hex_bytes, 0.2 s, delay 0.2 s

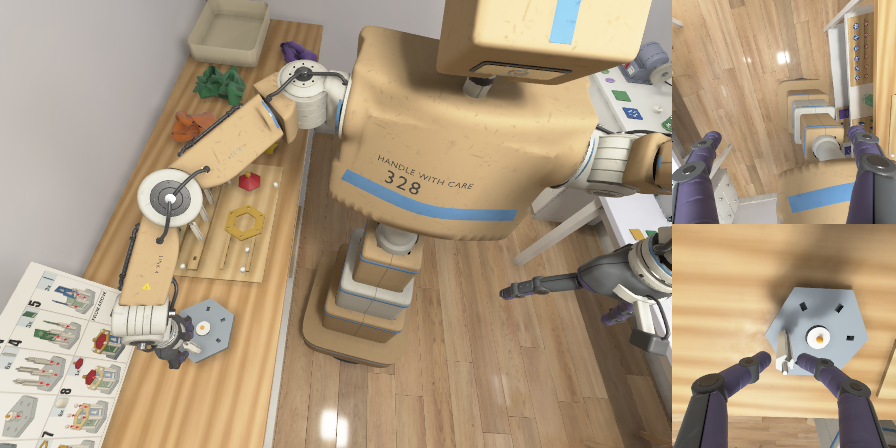R -296 863 136, 0 100 1, 5 -1 100, 26, tips 0 -21 146, 0 21 147. L 367 439 131, 0 100 0, -97 0 23, 126, tips 0 75 146, 0 -74 147. Base. Camera 972, 7 86 50, 100 -8 0

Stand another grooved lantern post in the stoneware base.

8168666D87ED7F0801BFC8008008008007F1800800800800800800800000800800800800800800800800800
